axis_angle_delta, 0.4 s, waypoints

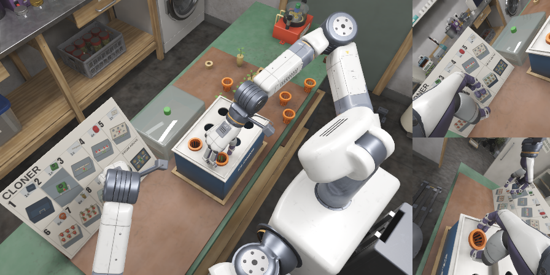R 366 17 183, 0 0 -100, 17 99 0, 48, tips 15 14 124, 24 77 125, 6 77 125, -10 43 56, -22 42 51. L 469 289 218, -2 1 -100, -97 24 3, 28, tips 15 -25 125, 23 -69 125, 7 -68 125, -10 -40 66, -21 -39 59. Base. Camera 37 406 1022, 41 -40 -82, -71 -71 -1

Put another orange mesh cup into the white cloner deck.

right position: 0.0 0.0 0.3; gripper: 6.0; thumb: 0.0 -0.5 0.0; index: 0.0 0.7 0.0; middle: 0.0 0.7 0.0; ring: 0.0 -0.2 0.7; little: 0.0 -0.2 0.6
left position: 0.0 0.0 0.0; gripper: 2.8; thumb: 0.0 0.0 0.0; index: 0.0 0.0 0.0; middle: 0.0 -0.1 0.0; ring: 0.0 0.0 0.0; little: 0.0 0.0 0.0
base: 0.0 0.0 0.0
